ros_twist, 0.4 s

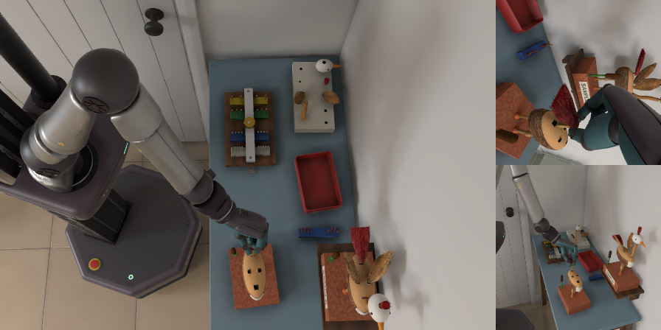R 525 -38 1024, 26 -60 -76, 91 42 -2, 0, tips 15 38 125, 16 56 125, 7 45 66, -10 42 58, -22 40 54. Base. Camera 569 -197 2178, -10 29 -95, 95 32 0

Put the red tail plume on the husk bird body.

twist: {linear: {x: 0.001, y: -0.004, z: -0.003}, angular: {x: 0.36, y: 0.06, z: -0.02}}
gripper: {position: 0.001}
thumb: {thumb_x: 0.000, thumb_y: 0.000, thumb_z: 0.000}
index: {index_x: 0.000, index_y: 0.000, index_z: 0.000}
middle: {middle_x: 0.000, middle_y: 0.000, middle_z: 0.000}
ring: {ring_x: 0.000, ring_y: 0.000, ring_z: 0.000}
little: {little_x: 0.000, little_y: 0.000, little_z: 0.000}
cmd_vel: {linear: {x: 0.000, y: 0.000}, angular: {z: 0.000}}
